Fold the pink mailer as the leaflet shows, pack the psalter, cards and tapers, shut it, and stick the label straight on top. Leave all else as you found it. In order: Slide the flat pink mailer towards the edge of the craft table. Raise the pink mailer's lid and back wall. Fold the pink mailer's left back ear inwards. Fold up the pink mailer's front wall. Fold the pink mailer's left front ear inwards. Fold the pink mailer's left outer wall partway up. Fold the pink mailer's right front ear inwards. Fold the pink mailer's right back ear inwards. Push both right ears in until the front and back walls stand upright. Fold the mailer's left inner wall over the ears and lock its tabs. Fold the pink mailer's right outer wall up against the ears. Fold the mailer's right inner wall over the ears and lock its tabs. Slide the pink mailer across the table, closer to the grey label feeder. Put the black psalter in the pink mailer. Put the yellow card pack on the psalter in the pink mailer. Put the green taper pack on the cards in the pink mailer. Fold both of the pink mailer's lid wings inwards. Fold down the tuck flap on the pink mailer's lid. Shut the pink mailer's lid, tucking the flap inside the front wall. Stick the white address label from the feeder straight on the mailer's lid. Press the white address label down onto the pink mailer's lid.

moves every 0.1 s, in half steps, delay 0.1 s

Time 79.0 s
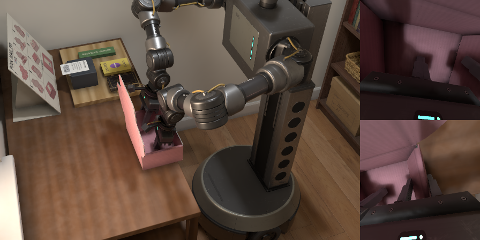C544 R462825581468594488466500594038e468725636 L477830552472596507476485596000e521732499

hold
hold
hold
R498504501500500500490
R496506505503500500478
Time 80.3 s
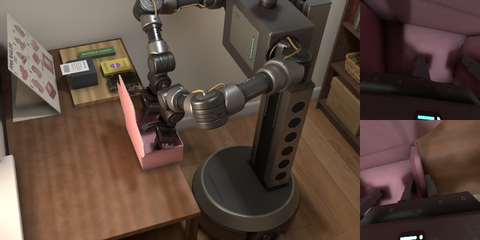C544 R462825582467594490466498594026e468725636 L477830552471596508476485596000e521732499

R492516516
R492520516
R492530516
R492538516
R492546516
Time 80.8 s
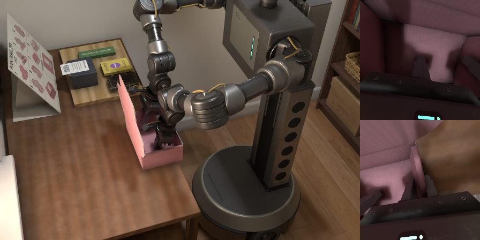C544 R462825582466594490465498594026e468725635 L477830552471595507476485596000e521732499

R492550516511502501500
R492548516
R491540515511502501490
R491536515511500501490
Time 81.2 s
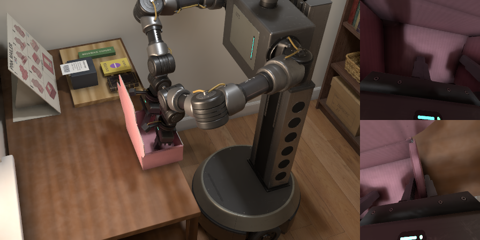C544 R462828582466594490466497594024e468727635 L477830552471595507476485596000e520732499

R491536515510500503490
hold
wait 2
R491524515
R491514515
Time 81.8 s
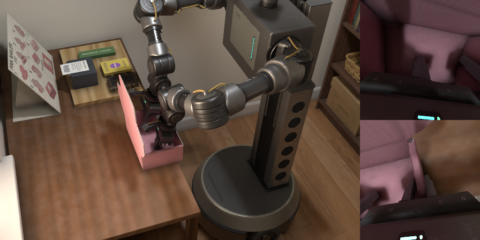C544 R462828583467594490466498594023e468727635 L477830552471595507476485596000e521732499

R491502515
R491492515
R493490510510500503490
R494492502505500504492
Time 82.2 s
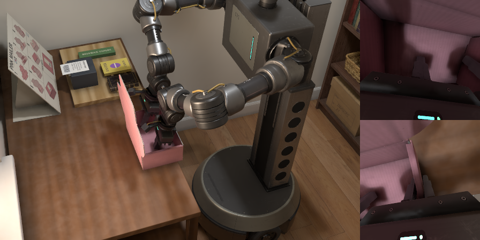C544 R462827584467594494466494594015e468726635 L477830552472596507476485596000e521732499

R496498501502500503484
R496498498
hold
hold
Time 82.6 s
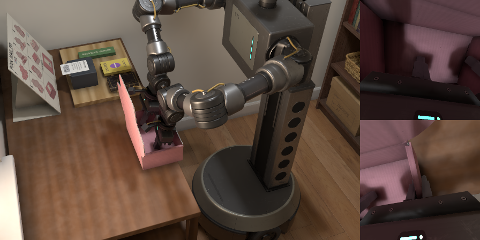C544 R462827584467594492466496594010e468726636 L477830552472596507476486596000e521732499

hold
hold
R496508501
R496516501
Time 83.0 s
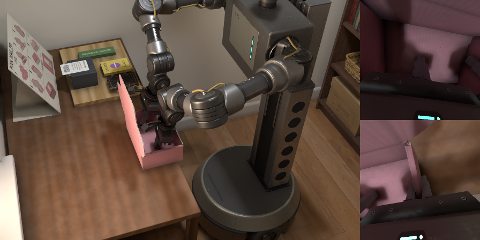C544 R462827584467594491466497594010e468726637 L477830552472596507476486596000e521732499

R496524501
R494532499508502504509
R494536499
R494534499
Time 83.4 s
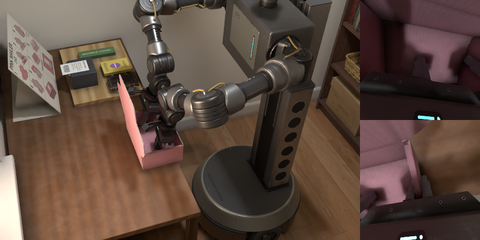C544 R461828584467594493466495594012e468727635 L477830552471596507476486596000e520732499

R496530498
R496532498504500505500
hold
hold
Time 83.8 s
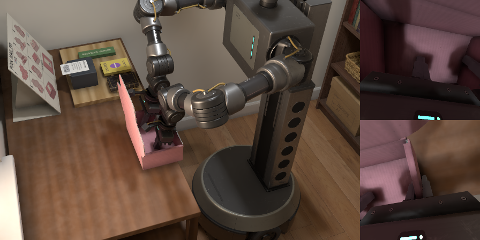C544 R462829585468595494466495594012e468728635 L477830552471596507476486596000e520732499

hold
R495520496499500506490 L512496499
R495510496496502505500e502498499 L516466501
R495500496494502505500 L514426502
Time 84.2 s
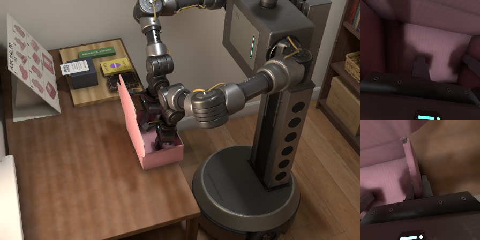C544 R462829584469595493466496594011e468727636 L479828552473596507476486596000e521730499

R495492496494502505500 L511394501
R498492501499500506495 L516382498499504498500
R494494502501500504495 L523384490499508498511
R466500508501500502495 L539398465497516500500
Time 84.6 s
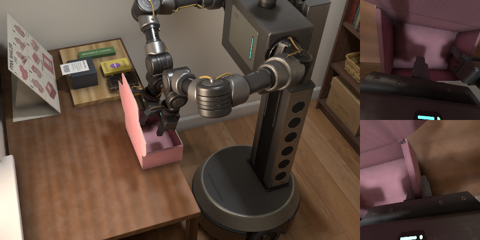C544 R461828584468594490466498594009e467726637 L482806552473596508478486597000e525715496

R429500517 L553416441494524499520e577434446
R409502522 L564428426493530500500e594446435
R404500523 L561434425494534499508e601456437
R406502525 L530452441494544499500
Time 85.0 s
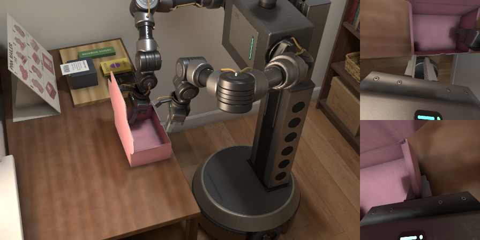C544 R446828588468594490466498594009e464726644 L493791539474596509496490599028e542704485

R404500523500502503500 L495472461497554500508
R403502522 L469482476498560501500
R401502526e490524523 L464484480500562500508
R406500525 L464484480498560501500
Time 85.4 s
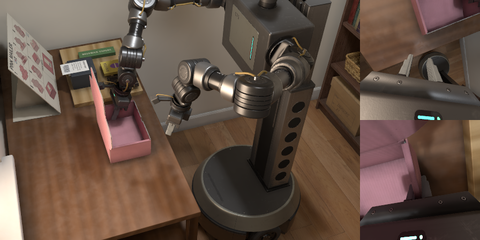C544 R427828592468594490467498594009e462729649 L489786533479596517534491594044e548704481

R413500524500500503519 L469484479498558501500
R441498515 L480488487498538501500
hold
R497500500 L500500500
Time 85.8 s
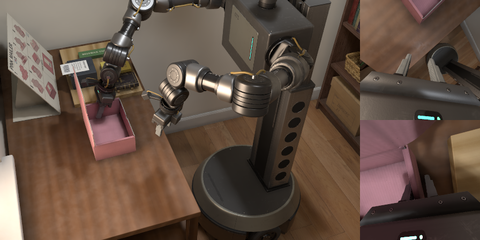C544 R415828596467594490467498594028e461732651 L485784530484596521558492581044e547703482

R504494499
R511466501
R518432507
R524408512
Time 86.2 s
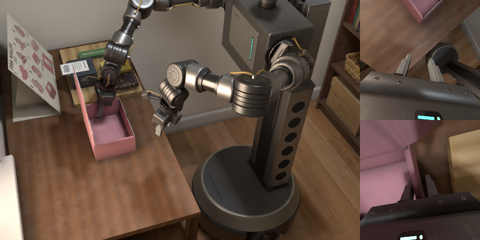C544 R416822596467594490467498594028e461727653 L485784530484596521558492581044e547703482

R529402518502502499507
R539414531
R548430549500500497522
R562462574501500494500e494454578
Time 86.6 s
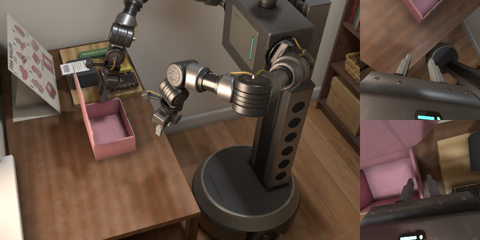C544 R424805602467594491467498594048e461714662 L485784530483596521557492581044e547703482

R573486588501500494516e495466585
R580500597502500493500
R583504598502500493516
R582502596502500493500
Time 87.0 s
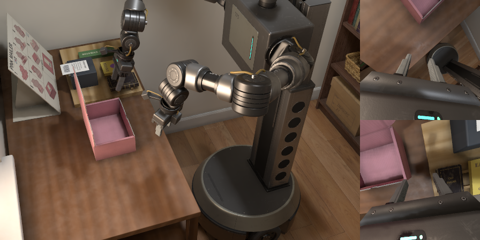C544 R438803619470595491467499594078e460708679 L485784530484596521557492581044e547703482

R582502596502500493517
R580502597501500494500e511488583
R581504599502500493517e512492581
R583504598501500492500e517492581 L500500500
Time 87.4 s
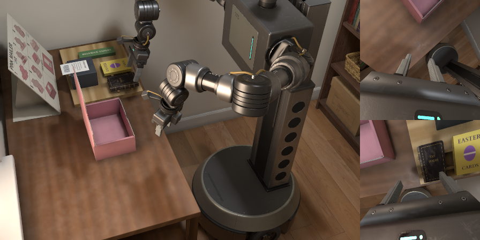C544 R454803638473596491467499594108e462706695 L485784530484596521557492581044e547703482

R577502590
R552502561
hold
hold
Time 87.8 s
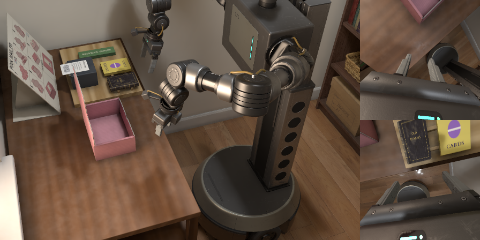C544 R465803650475596491467500594110e464706706 L485783530483596521557492581044e547703482

hold
hold
R501500502500500497500
hold
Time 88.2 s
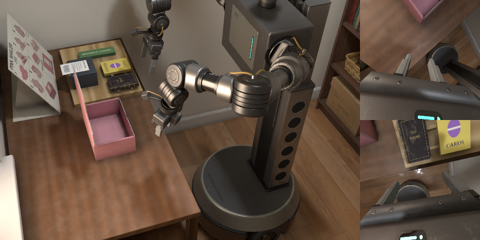C544 R464803650476597492467500594110e464706706 L485784530483596521557492581044e547703482

L504498502
L504498502
hold
hold
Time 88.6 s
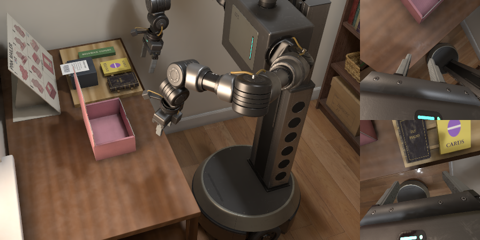C544 R464803650477597492467500594110e464706706 L486783530483596521557492581044e547703482

hold
B507500500
B521500500
L498502497 B537500498
B549500495
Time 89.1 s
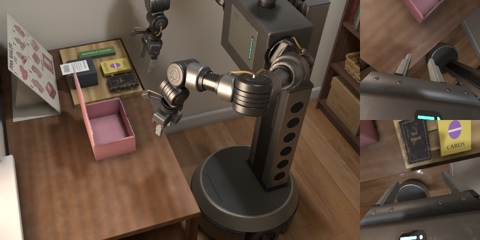C544 R461802648476597491466500594110e457706702 L483782528483596521557493582044e542703479

B554499495
B551499496
B540499497
B524499499
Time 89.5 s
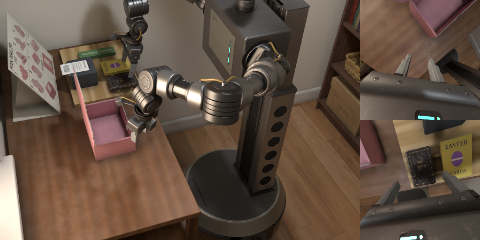C544 R439804641477597492467500594110e438706696 L460784521484596521557492581044e521703472

L510494503
hold
hold
hold
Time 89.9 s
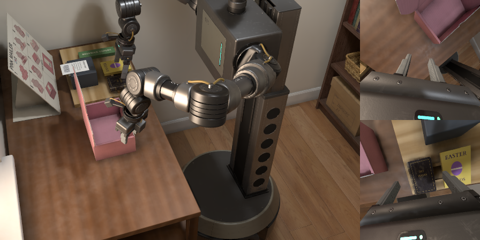C544 R437803640476597492467500594110e437706696 L458783521484596521558492581044e519703472

hold
hold
hold
hold
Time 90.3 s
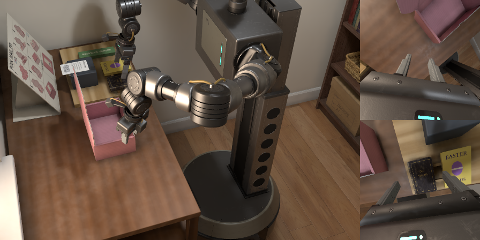C544 R436803640477597492467500594110e436706696 L457783520484596521558492581044e519703472

hold
hold
R501548504 B500500500
R503590510
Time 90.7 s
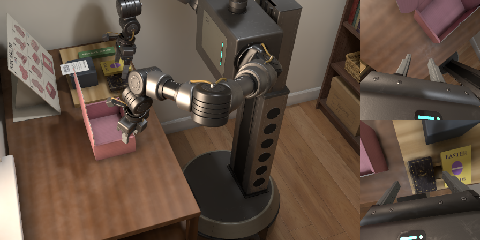C544 R436803640476597492467500594110e436708696 L458783520483596521558492581044e519703472

R504606512
R500580507498500501462
R501544502
R503516500
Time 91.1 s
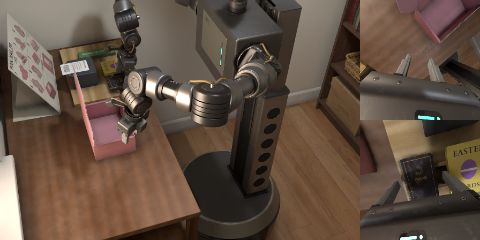C544 R437821641477597492467500594103e433723695 L457783520484596521557492581044e519703472

hold
hold
hold
R500492500
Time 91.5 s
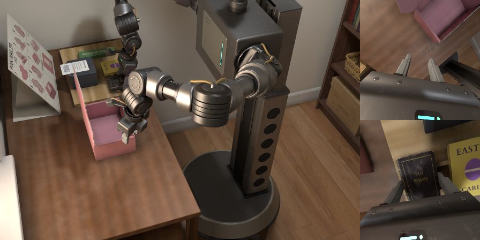C544 R437822641476597491467500594084e433723695 L458783520483596521558492581044e519703472

R500450500e508450501
R500404497
R497380490
R490392477
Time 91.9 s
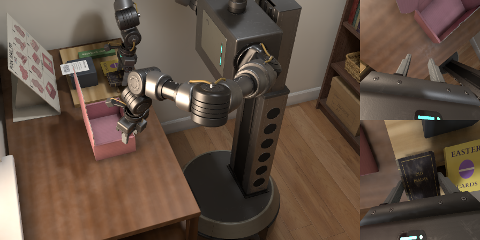C544 R437810641476597491467501594084e435710696 L458783520484596521558492581044e519703472

R474426450
R457462422502498499500
R446490398e484488407
R445502386e483500397
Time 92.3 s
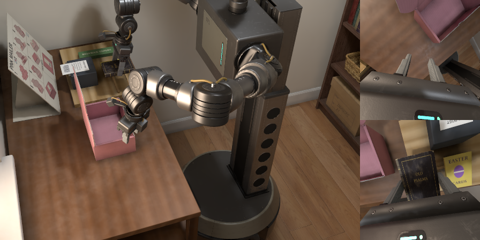C544 R431798630477597492466500594084e435702686 L458783521483596521558492581044e519703472

R453506380e487506389
R467508379e493510386
R486506377
R505506372
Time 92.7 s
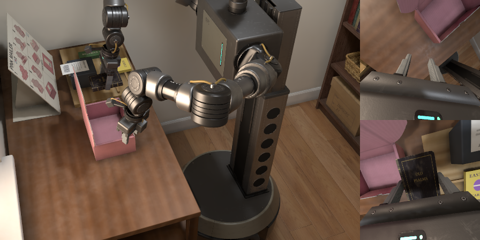C544 R422799607477597492466500594084e434704663 L458783520483596521557492581044e519703472

R518506373
R524506370
R525506372
R526506379
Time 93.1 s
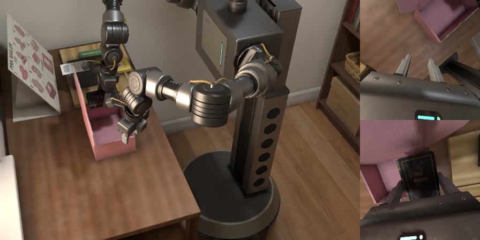C544 R425801582477597492466500594084e438707639 L458783520484596521557492581044e519703472

R517504421e529508427
hold
R499498498
hold
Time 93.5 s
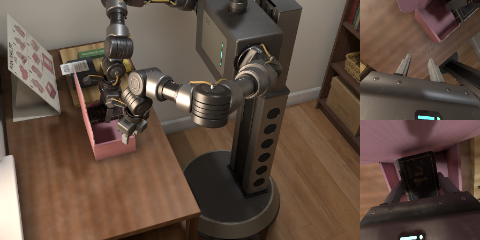C544 R428802568477597492466500594084e441709630 L458784520483596521558492581044e519703472

hold
hold
hold
R503498500
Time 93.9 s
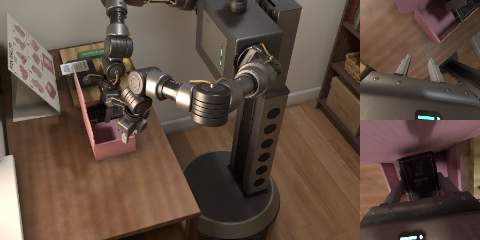C544 R428801568477597492466500594084e441709630 L458783520483596521558492581044e519703472

R502498503
hold
R501498502
hold
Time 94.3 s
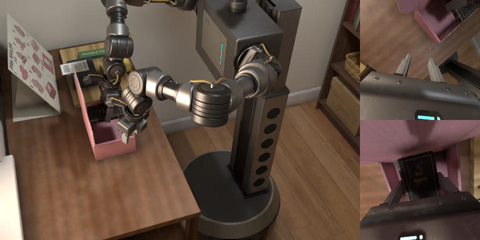C544 R428801569477597491466500594084e441708630 L458783520483596521558492581044e519703472

hold
R500534500
R500570500
R500596500
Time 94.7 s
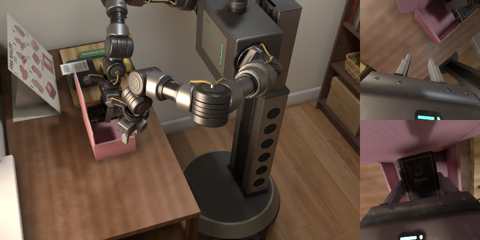C544 R429805569477597492466500594084e441713629 L458783520483596521558492581044e519703472

R498594501
R500586500
R501572502
R503552500
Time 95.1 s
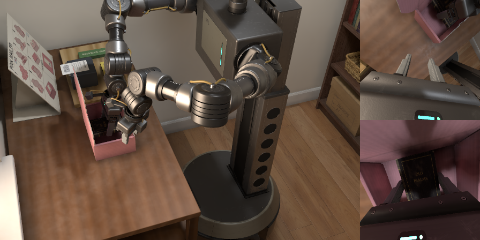C544 R428823569477597492466500594084e440726626 L458783520484596521558492581044e519703472

R501534502500500500515
R500516500
hold
hold
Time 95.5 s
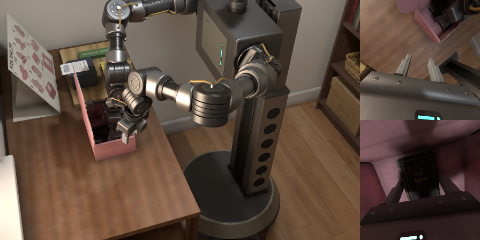C544 R428829569477597492466500594099e440729626 L458783520483596521558492581044e519703472

R500490500
R500452500e501460504
R500408500e501426514
R500380500e505408516
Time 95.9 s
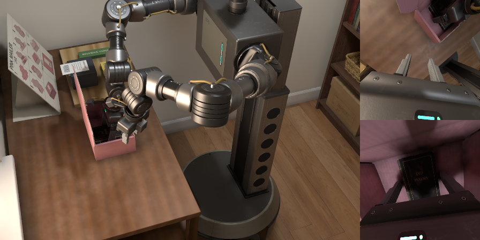C544 R428824569477597492466500594099e440722627 L458783520484596521558492581044e519703472

R501380504500500500500
R496398524
R491422547500500500504
R483454579
